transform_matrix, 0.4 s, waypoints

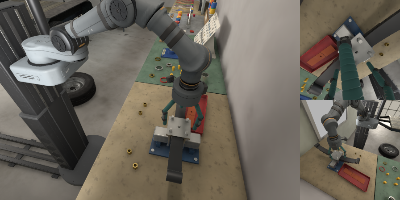R 672 -82 156, -1 9 -100, 0 -100 -9, 123. Base. Camera 633 -539 669, -14 72 -68, 98 21 2
matrix: 1.000 0.004 -0.006 0.672 0.005 -0.996 0.089 -0.082 -0.006 -0.089 -0.996 0.156; gripper: 0.123
base: 0.000 0.000 0.000

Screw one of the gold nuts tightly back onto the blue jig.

matrix: 0.999 0.033 -0.014 0.662 0.034 -0.996 0.083 -0.094 -0.011 -0.083 -0.996 0.198; gripper: 0.083
